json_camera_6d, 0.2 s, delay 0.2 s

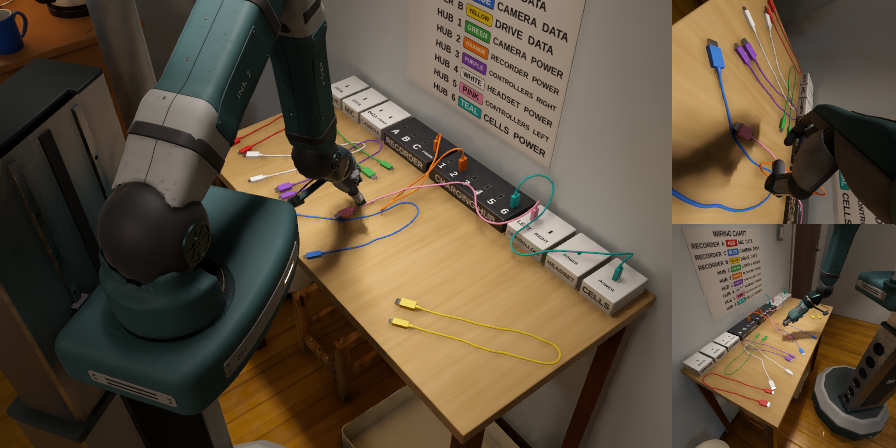R 49 -61 1279, 54 56 63, -16 -67 73, 15, tips 17 26 107, 17 68 108, 6 43 74. Base. Camera 897, -5 -73 -68
{"arm": {"position": [0.049, -0.061, 1.279], "rotation": [-0.829, 0.490, 0.269, -0.158, -0.668, 0.727], "gripper": 0.015, "thumb": [0.017, 0.026, 0.107], "index": [0.017, 0.068, 0.108], "middle": [0.006, 0.043, 0.074]}, "base": [0.000, 0.000, 0.000]}

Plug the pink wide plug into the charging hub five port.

{"arm": {"position": [0.035, -0.040, 1.298], "rotation": [-0.825, 0.505, 0.253, -0.184, -0.664, 0.725], "gripper": 0.015, "thumb": [0.017, 0.026, 0.106], "index": [0.017, 0.068, 0.108], "middle": [0.006, 0.043, 0.074]}, "base": [0.000, 0.000, 0.000]}
